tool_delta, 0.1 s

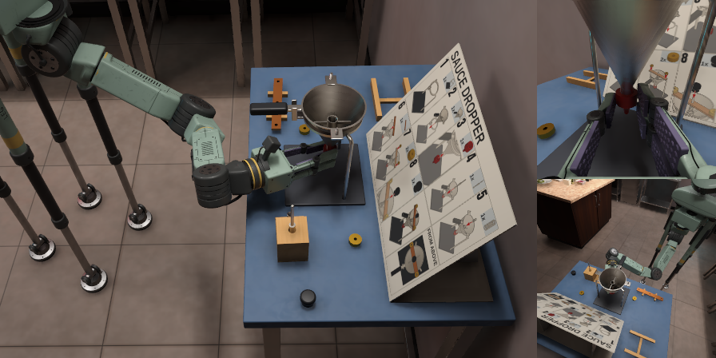R 91 896 757, 90 12 41, 42 -1 -91, 27. Base. Camera 1859, -2 79 61, 100 3 0

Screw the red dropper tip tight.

R500501499506500499510 B500500500
